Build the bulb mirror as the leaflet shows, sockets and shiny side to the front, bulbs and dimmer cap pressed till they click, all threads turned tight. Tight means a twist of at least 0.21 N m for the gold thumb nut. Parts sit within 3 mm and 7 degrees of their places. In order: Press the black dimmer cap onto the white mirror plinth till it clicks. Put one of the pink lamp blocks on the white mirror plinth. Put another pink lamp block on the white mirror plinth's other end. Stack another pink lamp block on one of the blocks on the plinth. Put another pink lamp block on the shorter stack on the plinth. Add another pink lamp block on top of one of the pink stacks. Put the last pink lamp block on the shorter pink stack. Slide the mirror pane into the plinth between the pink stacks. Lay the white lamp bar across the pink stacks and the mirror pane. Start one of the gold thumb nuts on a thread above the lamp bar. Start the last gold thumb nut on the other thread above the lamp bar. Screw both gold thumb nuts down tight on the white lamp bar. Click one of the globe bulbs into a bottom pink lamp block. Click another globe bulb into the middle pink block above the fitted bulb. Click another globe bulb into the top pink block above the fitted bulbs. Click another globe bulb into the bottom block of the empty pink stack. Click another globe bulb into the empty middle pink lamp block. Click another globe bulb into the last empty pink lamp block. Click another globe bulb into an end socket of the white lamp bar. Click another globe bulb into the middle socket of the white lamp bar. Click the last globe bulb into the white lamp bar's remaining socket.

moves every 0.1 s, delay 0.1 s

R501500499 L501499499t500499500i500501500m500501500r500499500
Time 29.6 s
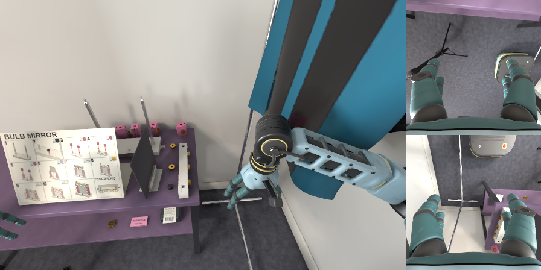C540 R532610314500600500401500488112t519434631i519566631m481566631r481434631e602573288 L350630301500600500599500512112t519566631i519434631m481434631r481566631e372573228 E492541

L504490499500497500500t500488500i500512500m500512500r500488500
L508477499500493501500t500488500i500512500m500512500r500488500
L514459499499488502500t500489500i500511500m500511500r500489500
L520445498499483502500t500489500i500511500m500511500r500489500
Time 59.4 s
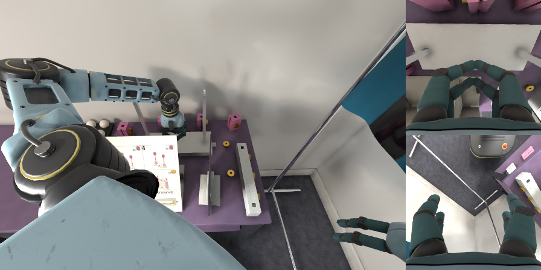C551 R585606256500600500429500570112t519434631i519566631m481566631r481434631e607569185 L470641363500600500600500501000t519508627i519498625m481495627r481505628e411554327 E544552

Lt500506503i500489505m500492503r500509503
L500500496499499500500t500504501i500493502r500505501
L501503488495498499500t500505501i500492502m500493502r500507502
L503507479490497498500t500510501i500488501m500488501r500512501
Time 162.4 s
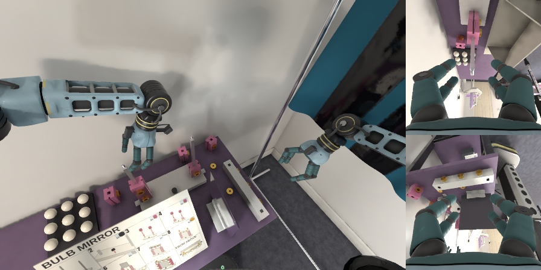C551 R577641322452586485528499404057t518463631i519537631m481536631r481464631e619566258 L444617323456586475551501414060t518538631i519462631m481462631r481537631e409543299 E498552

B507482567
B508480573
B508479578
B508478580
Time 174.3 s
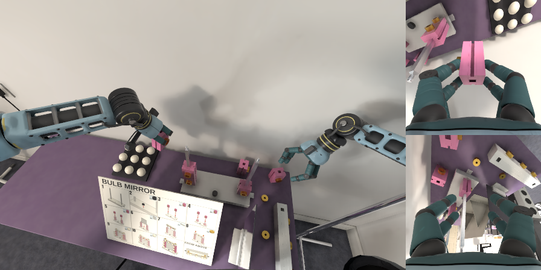C551 R577641322452586485528499404057t518463631i519537631m481536631r481464631e618566260 L460618348512593535417490555033t518523630i519474631m481474631r481524630e390557285 E498552

Re499501502 L527434485495520499500e510474510
L537441481495523499500e516476514
L548453476496525498500e521481517
L556464472497526497500
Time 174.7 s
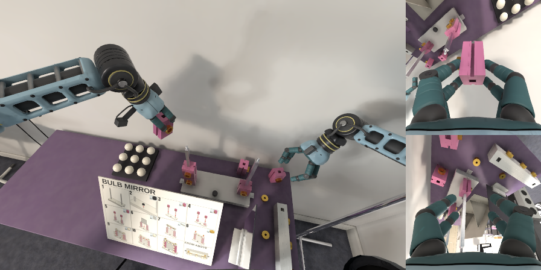C551 R577641322452586485528499404057t518463631i519537631m481536631r481464631e619566260 L468595343520594527431494572033t518523630i519474631m481474631r481524630e393548288 E498552

L561477469497526496500
L564487467497525496500
L565494466498524495500
L565498466498524494500
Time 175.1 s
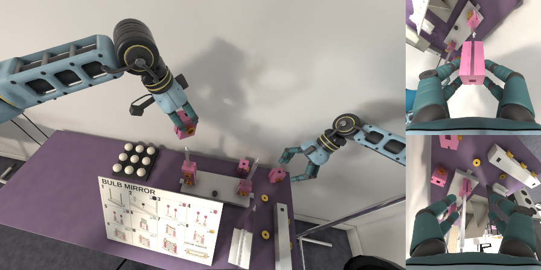C551 R577641322452586485528499404057t518463631i519537631m481536631r481464631e618566260 L488586333529594516456499590033t518523630i519474631m481474631r481524630e403545295 E498552

L565500466499524494500
L565502466500524493500
L564508467500525492500
L561516468501525491500
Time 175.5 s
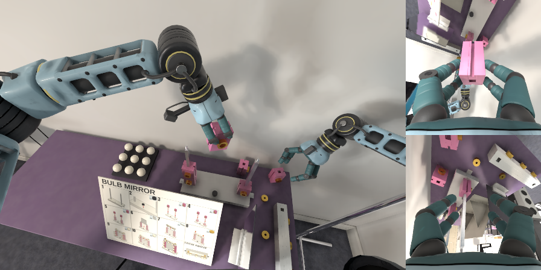C551 R577641322452586485528499404057t518463631i519537631m481536631r481464631e618566260 L508585323536593506480502598033t518523630i519474631m481474631r481524630e417546301 E498552

L554526471501523491500
L545532475501521492500
L533531481501517493500
L523526487501513494500
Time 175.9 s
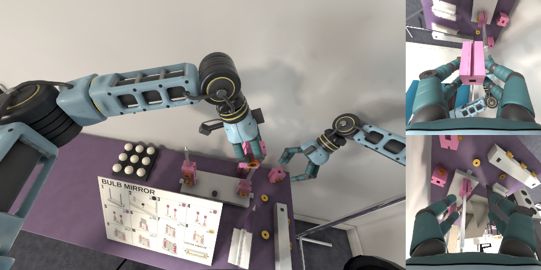C551 R576641322452586485528499404057t518463631i519537631m481536631r481464631e618566260 L529592312545589495508502600033t518523630i519474631m481474631r481524630e430553304 E498552

L512517492t500480493i500534485r500470487
hold
hold
L499500499
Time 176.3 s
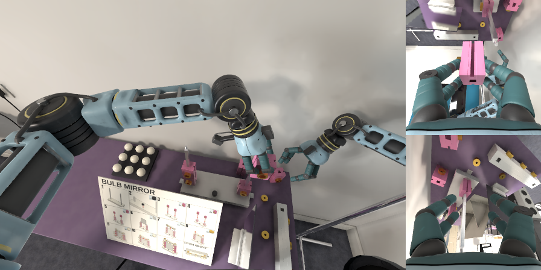C551 R576641322452586485528499404057t518463631i519537631m481536631r481464631e618566260 L537600308549587488523500597033t518523630i519474631m481474631r481524630e434558303 E498552

hold
hold
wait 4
L501500509
L504500520500501499500
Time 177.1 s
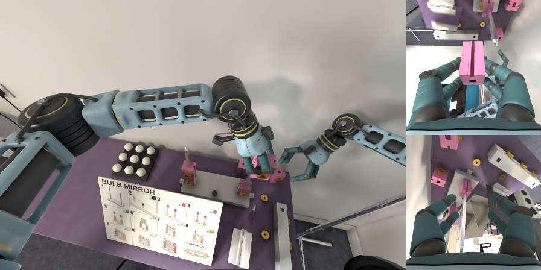C551 R576641322452586485528499404057t518463631i519537631m481536631r481464631e618566260 L537600308549586488523500597033t518523630i519474631m481474631r481524630e435558303 E498552

L506501530500502499500
L507502533
L505506528500501499500
L504511520
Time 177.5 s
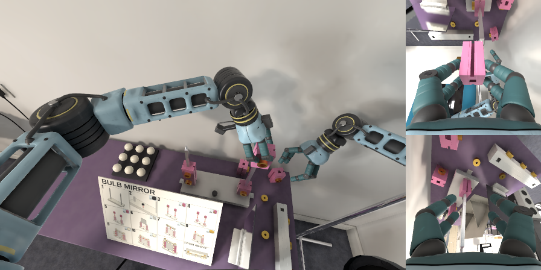C551 R576641322452586485528499404057t518463631i519537631m481536631r481464631e618566260 L540601318549586487525501597033t518523630i519474631m481474631r481524630e438559303 E498552

L501514510
L500514503
L499513500
L499513499
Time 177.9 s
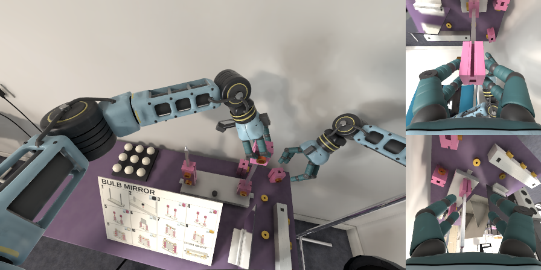C551 R576641322452586485528499404057t518463631i519537631m481536631r481464631e618566260 L541606322550586487525501597033t518523630i519474631m481474631r481524630e441561303 E498552

L498514499
L498513498
L498509498
hold
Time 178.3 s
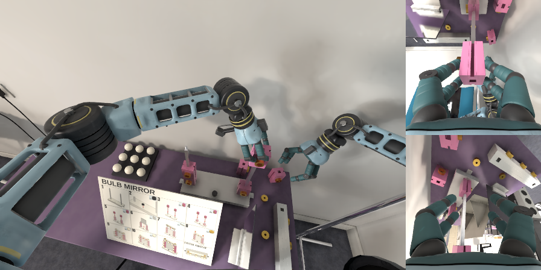C551 R576641322452586485528499404057t518463631i519537631m481536631r481464631e618566260 L541611322550586487525501597033t518523630i519474631m481474631r481524630e441563302 E498552

hold
L499499499
hold
L499500499
L499509499
L499521499
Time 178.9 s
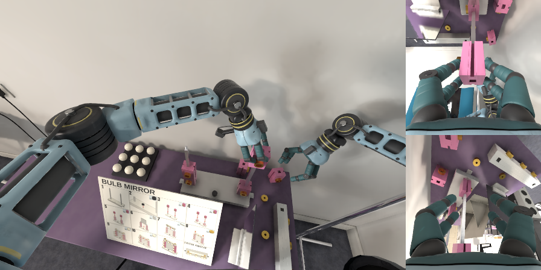C551 R576641322452586485528499404057t518463631i519537631m481536631r481464631e618566260 L541612322550586487525501597033t518523630i519474631m481474631r481524630e441564302 E498552

L499533499
L499541499
L499547499
L499550499
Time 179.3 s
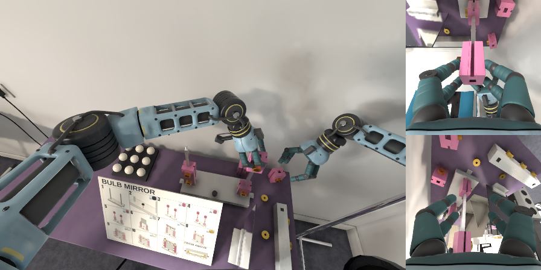C551 R576641322452586485528499404057t518463631i519537631m481536631r481464631e618566260 L541621322550586487525501597033t518523630i519474631m481474631r481524630e442569301 E498552

L499552499
L499552499
L500550498
L500547499
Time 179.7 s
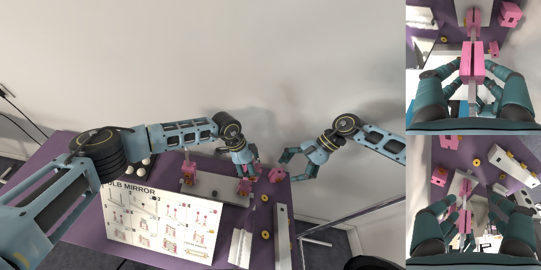C551 R577641322452586485528499404057t518463631i519537631m481536631r481464631e618566260 L541639322550586486525501597033t518523630i519474631m481474631r481524630e445577298 E498552

L500539499
L499531499
L499522499
L499515499
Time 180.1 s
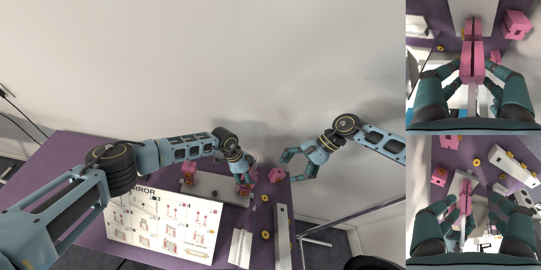C551 R577641322452586485528499404057t518463631i519537631m481536631r481464631e618566260 L541654322550586487525501597033t518523630i519474631m481474631r481524630e450583294 E498552

L500508499
hold
hold
hold
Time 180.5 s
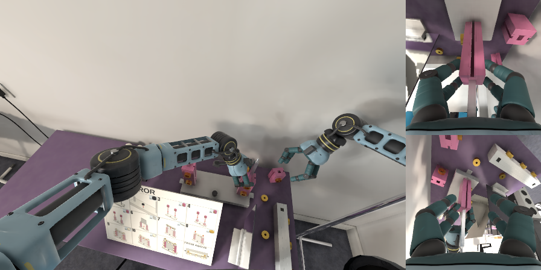C551 R577641322452586485528499404057t518463631i519537631m481536631r481464631e618566260 L541658322550586487525501597033t518523630i519474631m481474631r481524630e452585293 E498552

hold
Lt500490498i500518495m500518495r500484496
Lt500501500i500501500m500501500r500501500
Lt500502500i500498500m500498500r500502500
Lt500504500i500496500m500496500r500504500
Lt500511500i500490500m500490500r500510500
L499500498t500511500i500489500m500490500r500510500
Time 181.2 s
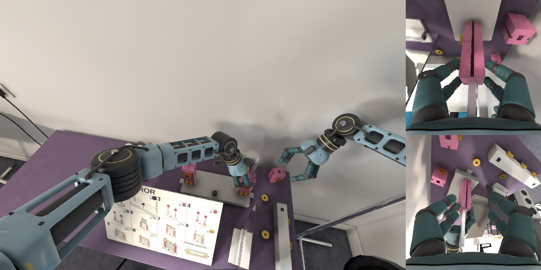C551 R577641322452586485528499404057t518463631i519537631m481536631r481464631e618566260 L541658322550586487525500597039t518526631i519471631m481471631r481527631e452585293 E498552

Lt500507500m500494500
Li500498500
Li500501500r500501500
Li500502500
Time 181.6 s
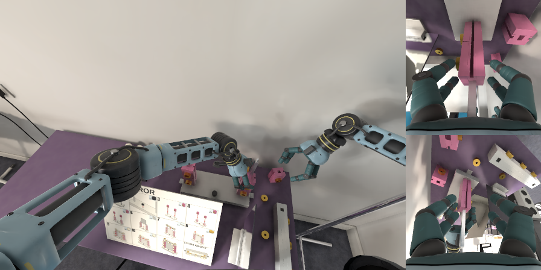C551 R576641322452586485528499404057t518463631i519537631m481536631r481464631e618566260 L541659322550586487525500597058t518536631i519461631m481463631r481536631e451585293 E498552

hold
hold
L500499502500499500500
L500499505500498500500
L500499505
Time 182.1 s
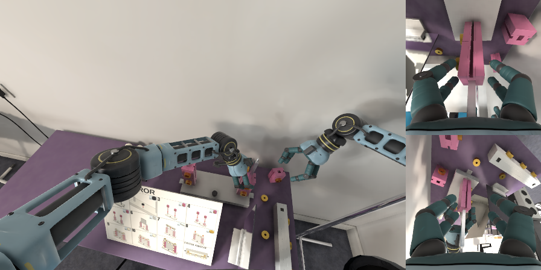C551 R576641322452586485528499404057t518463631i519537631m481536631r481464631e618566260 L541659323550586487524501597057t518536631i519463631m481463631r481536631e451585293 E498552

L500499504
L500499503
L500499502
hold
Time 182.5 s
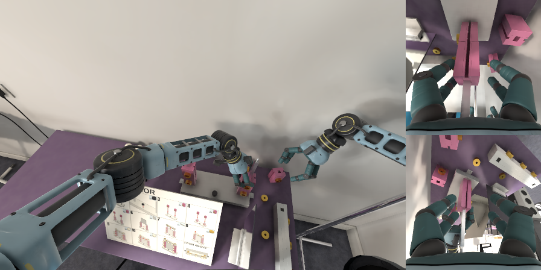C551 R576641322452586485528499404057t518463631i519537631m481536631r481464631e618566260 L542659324550586488523501597058t518536631i519462631m481463631r481536631e453585292 E498552

Li500502500
L499499498i500503500m500502500
L498499495i500504500
L497499492m500503500
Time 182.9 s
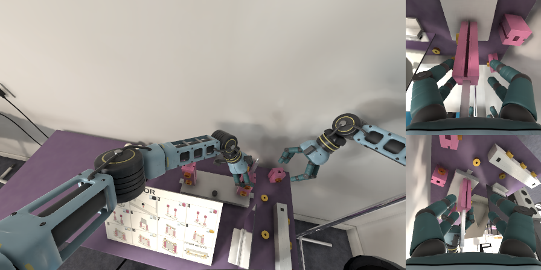C551 R576641322452586485528499404057t518463631i519537631m481536631r481464631e618566260 L542659325550586488523501597058t518536631i519462631m481462631r481536631e454585292 E498552

L497499489i500504500
L497499491i500501500m500501500
Li500499500
Lm500499500
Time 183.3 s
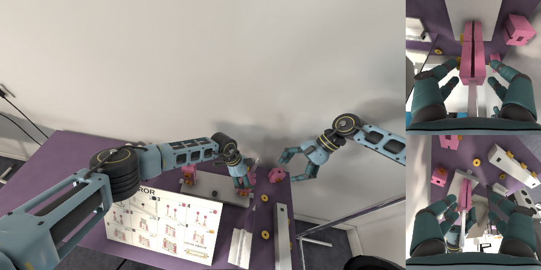C551 R576641322452586485528499404057t518463631i519537631m481536631r481464631e618566260 L541659322550586488523500597055t518536631i519465631m481464631r481536631e451585293 E498552

hold
hold
R501510508502500494500t500503500i500496500m500496500r500504500 L490492501
R503521518505501487500t500507499i500490499m500490499r500510499 L480485503
R506537529507503479500t500501500i500499500m500499500r500500501 L469477506500501500500
